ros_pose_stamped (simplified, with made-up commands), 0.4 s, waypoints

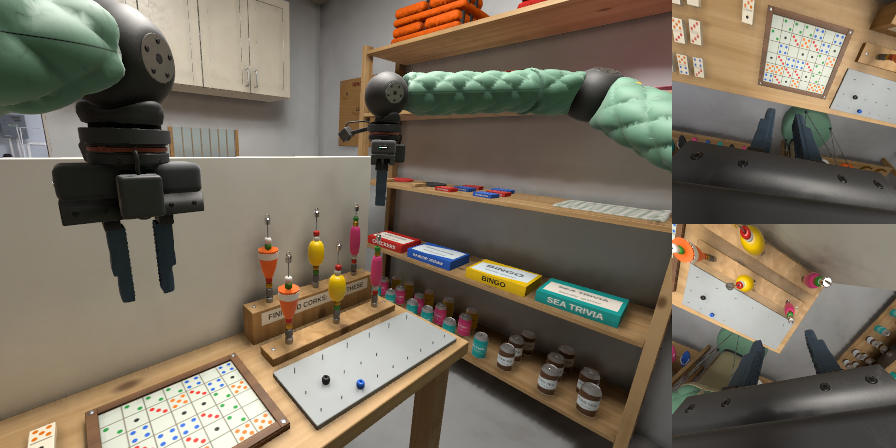R 706 -53 289, 0 -1 -100, 72 -70 0, 55. L 568 411 257, 0 0 -100, 5 -100 0, 24. Camera 215 438 401, 77 -58 -25, -60 -80 3
right_pose: {position: {x: 0.7061, y: -0.0529, z: 0.2887}, orientation: {x: 0.922, y: 0.388, z: -0.002, w: 0.002}}
right_gripper: {position: 0.0547}
left_pose: {position: {x: 0.5678, y: 0.4105, z: 0.2566}, orientation: {x: 1.000, y: 0.023, z: -0.001, w: 0.002}}
left_gripper: {position: 0.0242}

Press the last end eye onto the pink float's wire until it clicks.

right_pose: {position: {x: 0.7012, y: -0.0464, z: 0.3161}, orientation: {x: 0.972, y: 0.235, z: -0.001, w: 0.001}}
left_pose: {position: {x: 0.5678, y: 0.4103, z: 0.2566}, orientation: {x: 1.000, y: 0.023, z: -0.001, w: 0.001}}
